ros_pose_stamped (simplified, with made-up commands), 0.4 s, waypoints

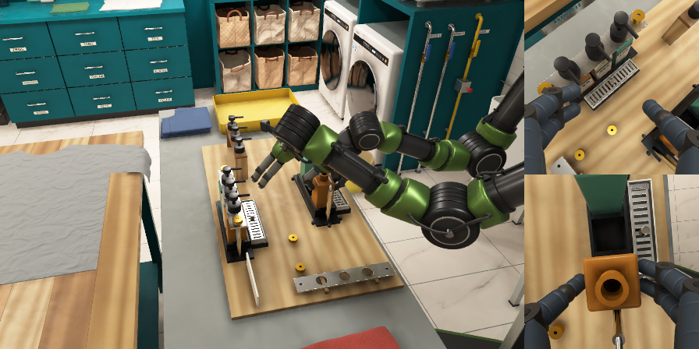R 593 -100 113, 13 -32 -94, -91 -41 2, 53, tips 0 -35 145, 12 35 146, -12 35 146. L 723 31 230, 47 -18 -87, -36 -93 0, 68, tips 0 43 146, 12 -41 147, -12 -42 147. Base. Camera 543 856 835, 19 -79 -59, -97 -22 -1
right_pose: {position: {x: 0.5928, y: -0.1003, z: 0.1132}, orientation: {x: 0.829, y: -0.532, z: 0.142, w: 0.102}}
right_gripper: {position: 0.0525}
right_thumb: {thumb_x: 0.0000, thumb_y: -0.0345, thumb_z: 0.1445}
right_index: {index_x: 0.0115, index_y: 0.0350, index_z: 0.1464}
right_middle: {middle_x: -0.0115, middle_y: 0.0351, middle_z: 0.1463}
left_pose: {position: {x: 0.7227, y: 0.0310, z: 0.2300}, orientation: {x: 0.950, y: -0.177, z: 0.254, w: 0.047}}
left_gripper: {position: 0.0675}
left_thumb: {thumb_x: 0.0000, thumb_y: 0.0431, thumb_z: 0.1456}
left_index: {index_x: 0.0115, index_y: -0.0413, index_z: 0.1468}
left_middle: {middle_x: -0.0115, middle_y: -0.0416, middle_z: 0.1466}
base: {forward: 0.0000, left: 0.0000, turn_left: 0.000}

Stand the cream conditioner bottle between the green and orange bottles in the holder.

right_pose: {position: {x: 0.5884, y: -0.1034, z: 0.1444}, orientation: {x: 0.836, y: -0.519, z: 0.145, w: 0.102}}
right_gripper: {position: 0.0617}
right_thumb: {thumb_x: 0.0000, thumb_y: -0.0395, thumb_z: 0.1456}
right_index: {index_x: 0.0115, index_y: 0.0393, index_z: 0.1464}
right_middle: {middle_x: -0.0115, middle_y: 0.0393, middle_z: 0.1463}
left_pose: {position: {x: 0.7226, y: 0.0310, z: 0.2302}, orientation: {x: 0.950, y: -0.177, z: 0.254, w: 0.047}}
left_gripper: {position: 0.0681}
left_thumb: {thumb_x: 0.0000, thumb_y: 0.0434, thumb_z: 0.1456}
left_index: {index_x: 0.0115, index_y: -0.0417, index_z: 0.1468}
left_middle: {middle_x: -0.0115, middle_y: -0.0415, middle_z: 0.1468}
base: {forward: 0.0000, left: 0.0001, turn_left: 0.000}
